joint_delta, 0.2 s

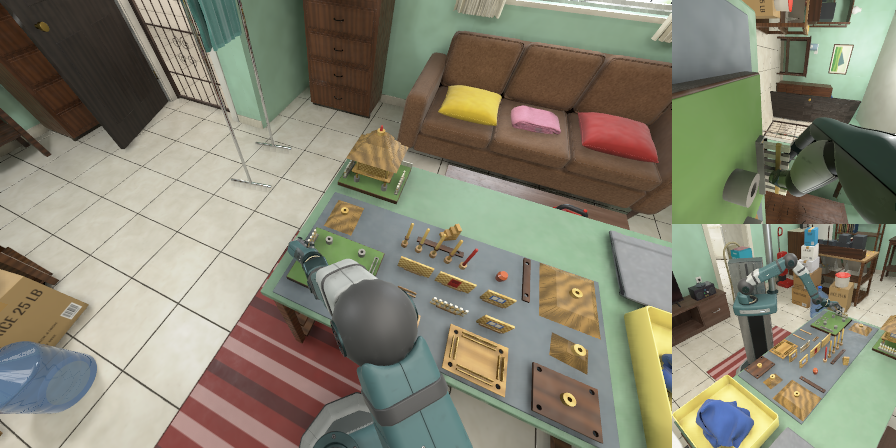R joints -95 59 94 -38 -60, 20 702 60, 47 64 -61, -75 65 11, 0, tips 15 37 124, 17 54 126, 6 45 63. Torso joints 655. Base. Head 72 54. Camera -37 242 803, 18 55 -81, 95 -32 0

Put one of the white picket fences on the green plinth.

R500500500500500502t500496500i499504500m500500500 B500500500
